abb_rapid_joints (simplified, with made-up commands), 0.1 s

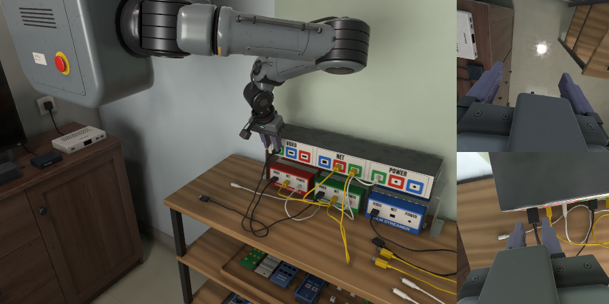R joints 78 58 -108 123 -54 -41 144, 428 -249 184, 41 1 -91, 1 -100 0, 29. L joints 130 72 -128 128 -84 10 142, 360 370 359, 0 0 -100, 0 -100 0, 94. Torso joints 560. Base. Camera -471 -782 704, 69 55 -46, 60 -80 -5
T_ROB_R: MoveAbsJ [77.9,57.8,-107.7,122.8,-54.5,-40.6,143.9], v10, fine, tool0;
T_ROB_R: g_MoveTo 28.7;
T_ROB_L: MoveAbsJ [130.2,72.4,-127.7,127.8,-84.0,9.6,142.0], v10, fine, tool0;
T_ROB_L: g_MoveTo 94.0;
Set_torso [559.7];
Set_base [0.0,0.0,0.0];

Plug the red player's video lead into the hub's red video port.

T_ROB_R: MoveAbsJ [78.8,60.3,-107.4,128.0,-54.9,-40.4,139.4], v300, fine, tool0;
T_ROB_R: g_MoveTo 31.7;
Set_base [0.1,0.0,0.0];
